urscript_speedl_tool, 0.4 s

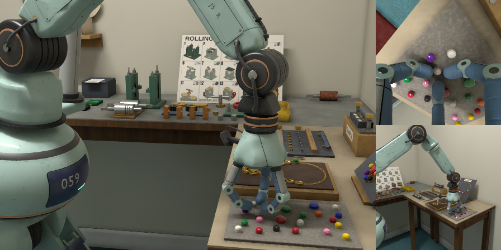R 125 355 754, 0 100 0, 99 0 12, 18, tips 0 -17 133, 15 8 132, -15 8 132. Camera 367, 0 25 97, 100 1 0

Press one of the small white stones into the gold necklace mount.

speedl(in_tool([-0.001, 0.000, 0.023, 0.00, 0.00, 0.00]), a=5)
rq_move(239)
set_thumb([0.000, 0.015, 0.000])
set_index([-0.009, -0.004, 0.002])
set_middle([0.009, -0.004, 0.002])
